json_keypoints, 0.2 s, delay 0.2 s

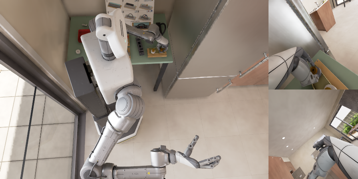R 312 -531 470, 96 24 14, 18 -91 37, 104, tips 9 -10 133, 25 112 135, 7 113 135, -11 113 131. L 557 255 56, 0 2 -100, -83 56 1, 18, tips 15 -27 134, 16 -75 136, 7 -47 79, -11 -43 71. Base. Camera -22 -415 1263, 16 32 -93, 92 -39 2
{"right": {"points": [196.5, -559.7, 453.5, 301.0, -474.4, 446.9, 322.8, -587.3, 492.6], "thumb": [8.8, -9.9, 133.1], "index": [24.9, 112.2, 134.9], "middle": [6.5, 112.7, 135.3], "ring": [-11.4, 113.1, 131.3]}, "left": {"points": [557.5, 253.0, 176.4, 541.6, 266.1, 56.7, 573.0, 244.9, 56.2], "thumb": [14.7, -26.9, 133.6], "index": [16.4, -75.0, 135.5], "middle": [6.6, -47.1, 78.7], "ring": [-10.8, -43.1, 71.3]}, "base": [0.0, 0.0, 0.000]}

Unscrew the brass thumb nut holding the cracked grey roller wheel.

{"right": {"points": [197.5, -559.6, 453.3, 302.0, -474.4, 446.7, 323.7, -587.3, 492.4]}, "left": {"points": [559.9, 257.6, 177.9, 558.1, 277.7, 58.2, 561.5, 240.3, 57.7], "thumb": [14.5, -26.9, 133.6], "index": [16.0, -74.6, 135.4], "middle": [6.6, -47.1, 79.9], "ring": [-10.8, -43.1, 71.4]}, "base": [-0.1, 0.1, 0.000]}
